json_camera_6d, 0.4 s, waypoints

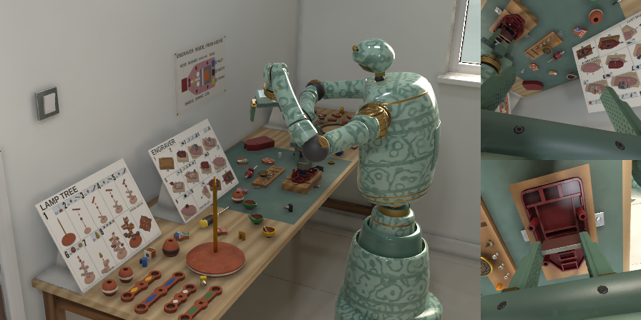R 264 15 2601, 0 92 39, 89 18 -42, 47. L 102 -158 2266, -9 62 78, -98 7 -17, 110. Base. Camera 1079, 1 -93 -38
{"right": {"position": [0.264, 0.015, 2.601], "rotation": [0.458, -0.348, 0.818, 0.889, 0.176, -0.423], "gripper": 0.047}, "left": {"position": [0.102, -0.158, 2.266], "rotation": [0.166, 0.777, -0.607, -0.982, 0.074, -0.173], "gripper": 0.110}, "base": [0.000, 0.000, 0.000]}

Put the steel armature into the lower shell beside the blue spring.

{"right": {"position": [0.265, 0.034, 2.609], "rotation": [0.458, -0.348, 0.818, 0.889, 0.176, -0.423], "gripper": 0.045}, "left": {"position": [0.103, -0.158, 2.266], "rotation": [0.170, 0.778, -0.604, -0.981, 0.075, -0.178], "gripper": 0.110}, "base": [0.000, 0.000, 0.001]}
